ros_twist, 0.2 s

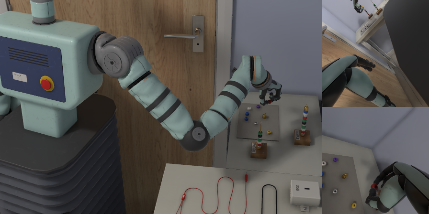R 366 -601 111, 1 0 -100, 80 -60 1, 4, tips 14 27 90, 15 49 91, 5 37 56. L 249 60 81, 0 0 -100, -42 91 0, 81, tips 13 10 103, 18 -89 104, 3 -90 105. Base. Camera -1061 -901 1102, 74 36 -57, 42 -91 -4

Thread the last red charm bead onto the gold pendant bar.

right_twist: {linear: {x: -0.183, y: -0.013, z: 0.090}, angular: {x: 0.00, y: 0.00, z: 0.00}}
right_gripper: {position: 0.000}
right_thumb: {thumb_x: 0.000, thumb_y: 0.000, thumb_z: 0.000}
right_index: {index_x: 0.000, index_y: 0.000, index_z: 0.000}
right_middle: {middle_x: 0.000, middle_y: 0.000, middle_z: 0.000}
left_twist: {linear: {x: 0.000, y: 0.000, z: 0.000}, angular: {x: 0.00, y: 0.00, z: 0.00}}
left_gripper: {position: 0.081}
left_thumb: {thumb_x: 0.000, thumb_y: 0.000, thumb_z: 0.000}
left_index: {index_x: 0.000, index_y: 0.000, index_z: 0.000}
left_middle: {middle_x: 0.000, middle_y: 0.000, middle_z: 0.000}
cmd_vel: {linear: {x: 0.000, y: 0.000}, angular: {z: 0.00}}
